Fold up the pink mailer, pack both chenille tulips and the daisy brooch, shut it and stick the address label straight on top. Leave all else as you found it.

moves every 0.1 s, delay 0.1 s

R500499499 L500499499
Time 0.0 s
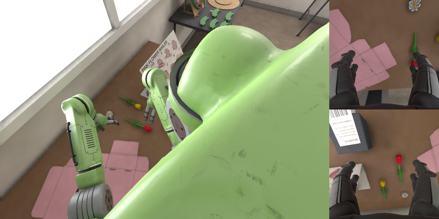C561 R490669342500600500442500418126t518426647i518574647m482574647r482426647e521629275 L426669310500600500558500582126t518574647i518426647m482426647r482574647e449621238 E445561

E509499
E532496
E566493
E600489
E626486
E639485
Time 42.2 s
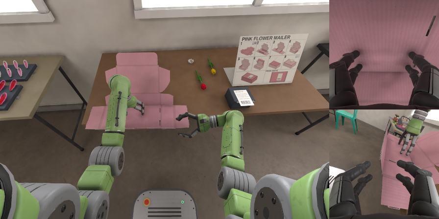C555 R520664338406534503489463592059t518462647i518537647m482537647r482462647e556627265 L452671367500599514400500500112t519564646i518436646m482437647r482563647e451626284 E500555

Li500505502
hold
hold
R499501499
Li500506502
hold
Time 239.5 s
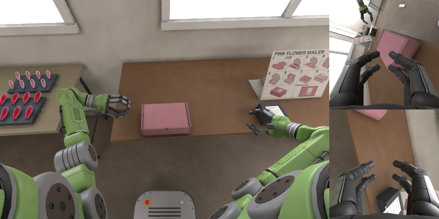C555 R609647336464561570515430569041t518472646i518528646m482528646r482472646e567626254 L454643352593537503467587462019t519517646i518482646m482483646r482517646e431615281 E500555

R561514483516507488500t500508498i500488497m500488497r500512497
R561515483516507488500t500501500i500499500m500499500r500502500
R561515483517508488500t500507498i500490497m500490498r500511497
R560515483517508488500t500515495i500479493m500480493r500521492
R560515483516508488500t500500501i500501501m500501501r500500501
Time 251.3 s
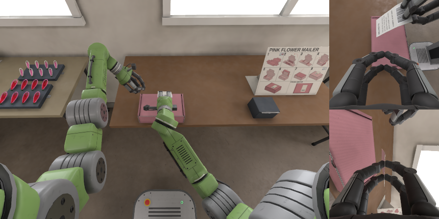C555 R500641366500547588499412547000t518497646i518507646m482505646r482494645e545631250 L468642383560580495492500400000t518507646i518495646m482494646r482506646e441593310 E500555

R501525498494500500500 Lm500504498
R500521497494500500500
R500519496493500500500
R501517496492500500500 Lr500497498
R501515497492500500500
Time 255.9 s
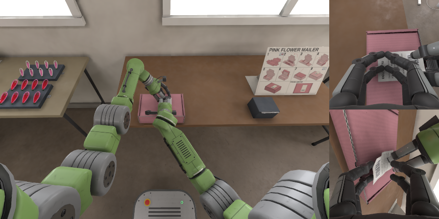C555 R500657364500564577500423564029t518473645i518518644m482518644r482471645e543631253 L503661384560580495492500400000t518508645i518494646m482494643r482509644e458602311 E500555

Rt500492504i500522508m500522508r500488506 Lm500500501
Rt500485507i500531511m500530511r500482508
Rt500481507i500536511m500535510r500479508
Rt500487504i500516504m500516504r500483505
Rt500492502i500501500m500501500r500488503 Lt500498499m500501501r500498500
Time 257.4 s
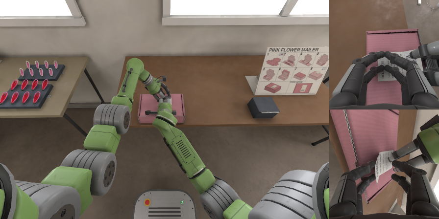C555 R500658364500564577500423564035t518475647i518526647m482525647r482473647e543631254 L503661384560580495492500400000t518507646i518494646m482495644r482508645e458601311 E500555

Rr500503499
Rt500501499
Rr500502499
hold
hold
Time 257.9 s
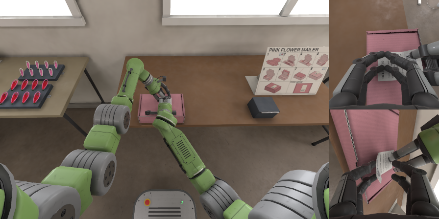C555 R500658364500564577500423564034t518476646i518526647m482525647r482476647e543631253 L503661384560580495492500400000t518508646i518495646m482495644r482508645e458601311 E500555

R500499496t499500500
R500499493
R500498489r500501499
R500496486r500501499
R501493483499500500500t500501500 Lr500496500
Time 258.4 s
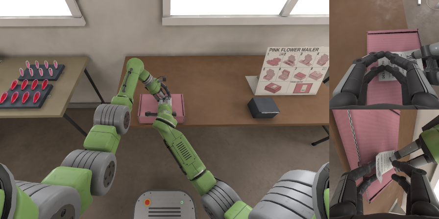C555 R500658362500564577500423564035t518475647i518526647m482525647r482475647e544631252 L503661384560580495492500400000t518508646i518495646m482496644r482509645e458601311 E500555

R502489479498500500500t501501499
R506481472 Lt500497499
R512474467t501502499
R518471465
R518473468r500499500 Lm500501500
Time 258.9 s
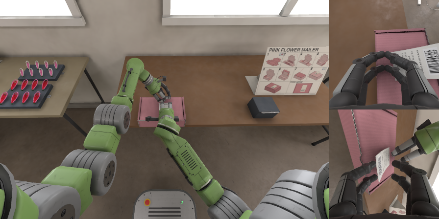C555 R503651351500565576500424565034t519475646i518526647m482525647r482476646e549630245 L503661384560580495492500400000t518507646i518495646m482495644r482508645e458601311 E500555

R512482480
Lt500498499
hold
Rt500499500
hold
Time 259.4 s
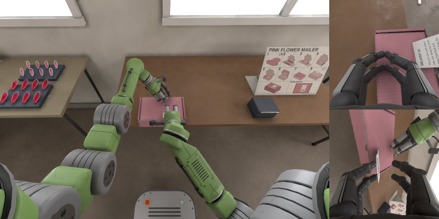C555 R508644343500565576500424565034t519476646i518526647m482525647r482475646e554628239 L503661385560580495492500400000t518508646i518495646m482495644r482508645e457601311 E500555

R501500499
hold
hold
hold
Ri500499499 L500497498
Rt500504499i500492498m500492498r500506499 L498487497
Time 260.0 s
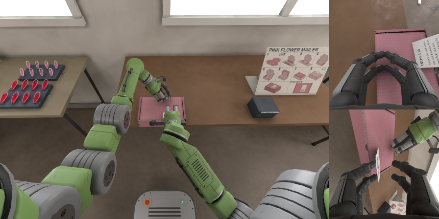C555 R508644343500565576500424565035t519475646i518526647m482525647r482475646e554627239 L503661385560580495492500400000t518508646i518495646m482495644r482508645e457601311 E500555

Rt500509498i500486496m500486496r500513497 L489479495
Rt500511497i500484495m500483495r500516495 L478477491e489501490
L469481487e485505490
Rt500508498i500490497m500490497r500510497e500500500 L464485485e483503488
Rt500506499i500493499 L461487485
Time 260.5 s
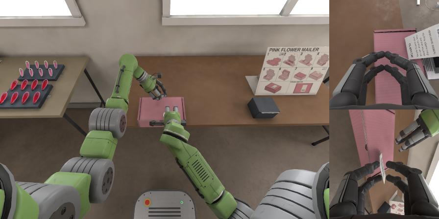C555 R508644342500565576500424565009t519485644i518510642m482510642r482489642e554627238 L495653381560580496492500400000t518508646i518495646m482494645r482507645e454602306 E500555

Rt500505499m500495499r500505499 L461488486
Rt500504500i500496500m500494499r500506499 L461488486
Ri500496499m500492498r500507498 L463489486499500500500
Rt500504500i500495499r500508498 L476492490
Rt500505499i500494498m500491497r500509497
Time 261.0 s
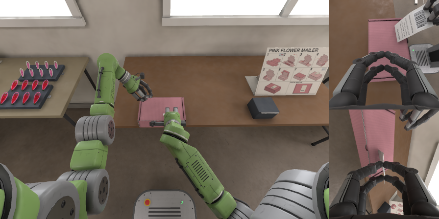C555 R508645342500566576500424566000t519491643i518505642m482507642r482493642e554628238 L477648375560580496492501400000t518508646i518495646m482494645r482507645e445602300 E500555

Ri500493498 L499499499
Rm500491496
Ri500493497r500509496
Rm500491496
hold
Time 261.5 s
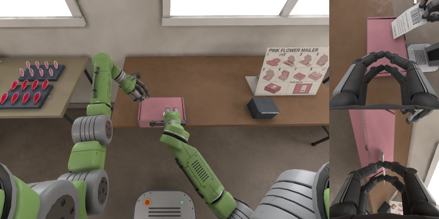C555 R508645342500566576500424566000t519491644i518504643m482506643r482493643e554628238 L473647373560580495492500400000t518508646i518495646m482494645r482507645e444602300 E500555

hold
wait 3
R495495508506500500500
R490491517511499500500
R489494524511499500500
R490500525508499500500
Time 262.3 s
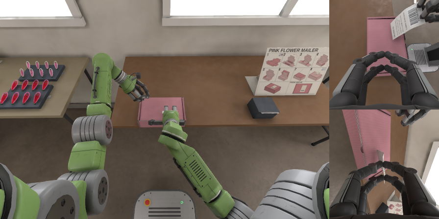C555 R506643346500560580499420560000t519491644i518504643m482506643r482494643e553629239 L473647373560580495492500400000t518508646i518495646m482494645r482507645e444602300 E500555

R491503526506500500500
R492506524504500500500
R495511520
R497515514
R499516505498499501500
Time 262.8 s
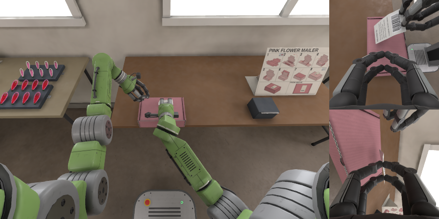C555 R502646359500552585499415552000t519491644i518504643m482506643r482494643e547631246 L473647373560580495492500400000t518508646i518495646m482494645r482507645e444602299 E500555

R500516498496499501500
R501515494495500500500
R501514493494500500500
R500513494494500500500
R500512495494500500500
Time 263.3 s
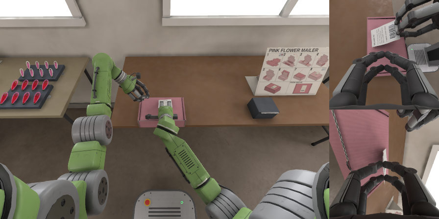C555 R501654359499558581499419558000t519491644i518504643m482506643r482494643e547632247 L473647373560580495492500400000t518508646i518495646m482494645r482507645e444602300 E500555

R500507497496500500500
R501502498498500500500
Lt500497499
hold
R500499499t500508496i500489494m500486493r500514493 L504500499
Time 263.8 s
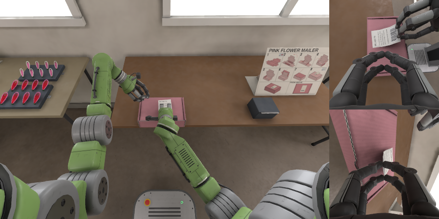C555 R501658357499563578499422563000t519491644i518504643m482506643r482494643e547632247 L473647373560580495492500400000t518508646i518495646m482494645r482507645e444602299 E500555

R500499499500501500500t500518490i500476484m500473483r500527483 L522505502
Rt499526484i500467474m500464472r500536473 L541511506
R501500500500502500500i500467474r500536472 L552514508
Rm500464472 L553514508
R500500499500502500500t500524484 L547516507t500498499
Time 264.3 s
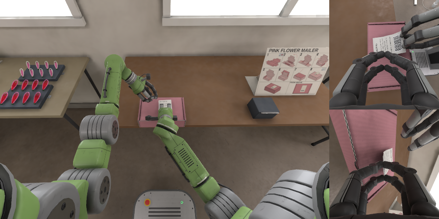C555 R501658358500563578500422563000t518493644i518503642m482505643r482495642e546632248 L487651376560580494492499400000t518507646i518495646m482494645r482507645e450603302 E500555

L539517505501499500500
Rm500465472 L524516502
L510515501
L502515500
L500515499
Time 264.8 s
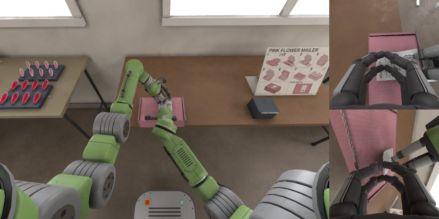C555 R501658357502563578501422563000t519493644i518503642m482504643r482495642e546632248 L503658378560580495492499400000t518508646i518495646m482494645r482507645e457605304 E500555

L500509499
hold
hold
R500499500
hold
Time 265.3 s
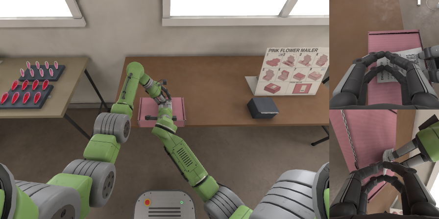C555 R501658358502563578501422563000t519494643i518503642m482504642r482494643e546632249 L503662379560580496493500400000t518508646i518495646m482495645r482508645e457606305 E500555

Rt500518490i500473482m500472481r500529481
Rt500506497i500490495m500489495r500511495
R500499499t500499500i500500501m500501500r500500501
Rt500499500i500501500r500499500
Rt500499500i500502500m500502500r500499500
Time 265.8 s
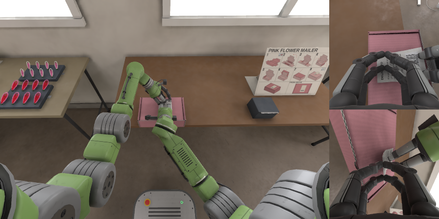C555 R501658358502563578501422563000t519492644i518504642m482505643r482493643e546632249 L503662379560580496493500400000t518508646i518495646m482495645r482508645e457606306 E500555

Rt500499499i500502499m500502499r500498499
Rt500494500i500508501m500508501r500494500
Rt500484501i500517503m500516502r500483502
Rt500474502i500523504m500521504r500474503
Rt500469500i500524503m500523502r500467501
